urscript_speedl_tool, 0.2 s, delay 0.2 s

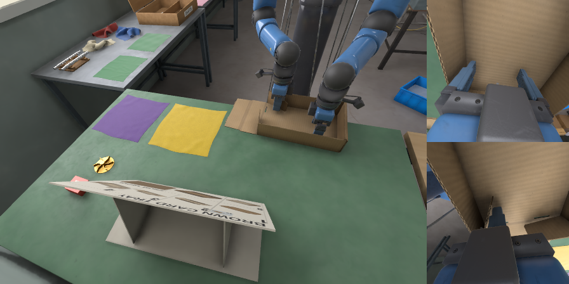R 212 554 631, 0 100 0, -37 0 -93, 0. L 326 563 500, 1 100 0, 36 0 93, 94. Base. Camera 578, -7 76 64, 100 9 0

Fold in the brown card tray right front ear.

speedl(in_tool([-0.105, 0.020, -0.007, 0.00, 0.00, 0.00]), a=5) # right
rq_move(254) # right
speedl(in_tool([0.000, 0.000, 0.000, 0.00, 0.00, 0.00]), a=5) # left
rq_move(0) # left
set_base([0.000, 0.000, 0.00])
